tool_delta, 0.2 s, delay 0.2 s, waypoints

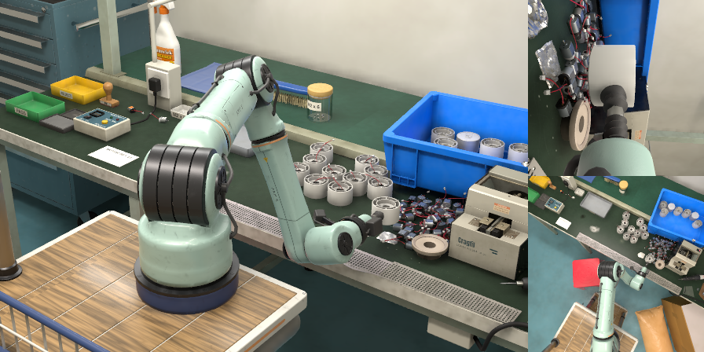R 254 936 1644, 61 9 79, -11 -97 20, 0. Camera 1774, 0 45 89, 100 0 0

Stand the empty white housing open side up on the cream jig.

R424474512503501500500
